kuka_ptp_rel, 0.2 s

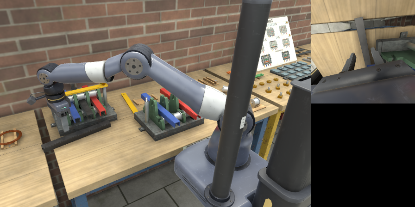R joints -48 68 29 0 83 126, 495 491 84, 0 -1 -100, 98 21 -1, 48. Torso joints 484. Base. Camera -374 558 633, 75 -44 -50, -50 -86 0

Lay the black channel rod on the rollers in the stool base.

PTP_REL {A1 -0.20, A2 2.50, A3 -1.11, A4 -0.12, A5 -1.32, A6 3.68}
